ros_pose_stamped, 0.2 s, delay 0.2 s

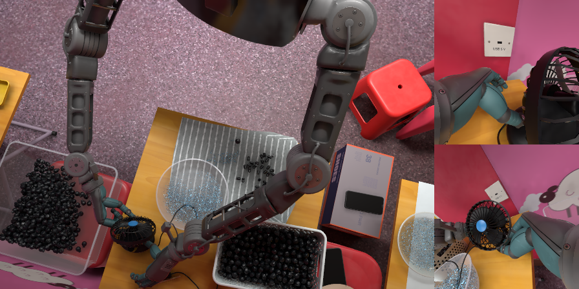R 601 -50 53, -13 89 -43, 99 14 -1, 0, tips 15 38 124, 16 57 126, 6 44 74, -10 40 66. L 692 34 28, 17 -65 -74, -98 -14 -10, 82, tips 39 5 122, 21 -92 125, 4 -92 126, -13 -92 122. Base. Camera 529 195 1150, -22 -10 -97, -44 90 1
right_pose: {position: {x: 0.6005, y: -0.0503, z: 0.0528}, orientation: {x: -0.558, y: -0.635, z: -0.348, w: 0.406}}
right_gripper: {position: 0.0000}
right_thumb: {thumb_x: 0.0153, thumb_y: 0.0381, thumb_z: 0.1239}
right_index: {index_x: 0.0158, index_y: 0.0573, index_z: 0.1258}
right_middle: {middle_x: 0.0063, middle_y: 0.0436, middle_z: 0.0745}
right_ring: {ring_x: -0.0101, ring_y: 0.0402, ring_z: 0.0662}
left_pose: {position: {x: 0.6925, y: 0.0335, z: 0.0284}, orientation: {x: 0.694, y: -0.625, z: 0.300, w: 0.196}}
left_gripper: {position: 0.0819}
left_thumb: {thumb_x: 0.0385, thumb_y: 0.0048, thumb_z: 0.1218}
left_index: {index_x: 0.0209, index_y: -0.0921, index_z: 0.1250}
left_middle: {middle_x: 0.0036, middle_y: -0.0921, middle_z: 0.1256}
left_ring: {ring_x: -0.0126, ring_y: -0.0921, ring_z: 0.1219}
base: {forward: 0.0000, left: 0.0000, turn_left: 0.000}

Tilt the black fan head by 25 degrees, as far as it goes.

right_pose: {position: {x: 0.6003, y: -0.0495, z: 0.0712}, orientation: {x: -0.556, y: -0.636, z: -0.352, w: 0.404}}
right_thumb: {thumb_x: 0.0154, thumb_y: 0.0378, thumb_z: 0.1240}
right_index: {index_x: 0.0158, index_y: 0.0547, index_z: 0.1258}
right_middle: {middle_x: 0.0058, middle_y: 0.0436, middle_z: 0.0744}
right_ring: {ring_x: -0.0101, ring_y: 0.0402, ring_z: 0.0665}
left_pose: {position: {x: 0.6881, y: 0.0391, z: 0.0155}, orientation: {x: 0.697, y: -0.627, z: 0.289, w: 0.191}}
left_gripper: {position: 0.0672}
left_thumb: {thumb_x: 0.0010, thumb_y: -0.0226, thumb_z: 0.1227}
left_index: {index_x: 0.0210, index_y: -0.0923, index_z: 0.1253}
left_ring: {ring_x: -0.0125, ring_y: -0.0928, ring_z: 0.1216}
